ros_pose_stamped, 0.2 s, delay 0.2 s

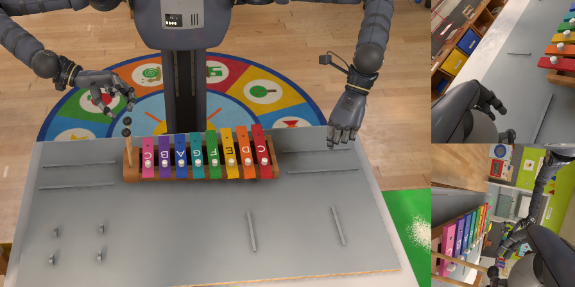R 423 -171 186, 73 50 -47, -51 85 10, 33, tips 14 22 125, 24 69 125, 7 70 125, -9 40 64, -21 39 57. L 521 375 140, 0 0 -100, -84 55 0, 14, tips 15 -27 124, 15 -68 126, 6 -43 74, -10 -40 66, -22 -39 59. Camera 1476 -10 1104, -70 6 -71, 7 100 1
right_pose: {position: {x: 0.4229, y: -0.1713, z: 0.1859}, orientation: {x: -0.205, y: 0.832, z: 0.180, w: 0.483}}
right_gripper: {position: 0.0327}
right_thumb: {thumb_x: 0.0138, thumb_y: 0.0216, thumb_z: 0.1246}
right_index: {index_x: 0.0239, index_y: 0.0688, index_z: 0.1253}
right_middle: {middle_x: 0.0066, middle_y: 0.0697, middle_z: 0.1252}
right_ring: {ring_x: -0.0095, ring_y: 0.0402, ring_z: 0.0636}
right_little: {little_x: -0.0209, little_y: 0.0394, little_z: 0.0574}
left_pose: {position: {x: 0.5213, y: 0.3751, z: 0.1402}, orientation: {x: 0.474, y: -0.880, z: -0.001, w: 0.001}}
left_gripper: {position: 0.0140}
left_thumb: {thumb_x: 0.0151, thumb_y: -0.0266, thumb_z: 0.1240}
left_index: {index_x: 0.0148, index_y: -0.0679, index_z: 0.1257}
left_middle: {middle_x: 0.0059, middle_y: -0.0434, middle_z: 0.0741}
left_ring: {ring_x: -0.0096, ring_y: -0.0402, ring_z: 0.0660}
left_little: {little_x: -0.0216, little_y: -0.0392, little_z: 0.0593}

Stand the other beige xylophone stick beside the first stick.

right_pose: {position: {x: 0.4355, y: -0.1675, z: 0.1840}, orientation: {x: -0.205, y: 0.832, z: 0.180, w: 0.483}}
right_gripper: {position: 0.0333}
right_thumb: {thumb_x: 0.0140, thumb_y: 0.0219, thumb_z: 0.1246}
right_index: {index_x: 0.0239, index_y: 0.0702, index_z: 0.1253}
right_middle: {middle_x: 0.0066, middle_y: 0.0706, middle_z: 0.1252}
right_ring: {ring_x: -0.0095, ring_y: 0.0402, ring_z: 0.0657}
right_little: {little_x: -0.0209, little_y: 0.0394, little_z: 0.0594}
left_pose: {position: {x: 0.5215, y: 0.3753, z: 0.1401}, orientation: {x: 0.475, y: -0.880, z: -0.001, w: 0.001}}
left_thumb: {thumb_x: 0.0153, thumb_y: -0.0265, thumb_z: 0.1241}
left_index: {index_x: 0.0146, index_y: -0.0679, index_z: 0.1257}
left_middle: {middle_x: 0.0058, middle_y: -0.0435, middle_z: 0.0743}
left_ring: {ring_x: -0.0096, ring_y: -0.0402, ring_z: 0.0661}
left_little: {little_x: -0.0213, little_y: -0.0393, little_z: 0.0585}
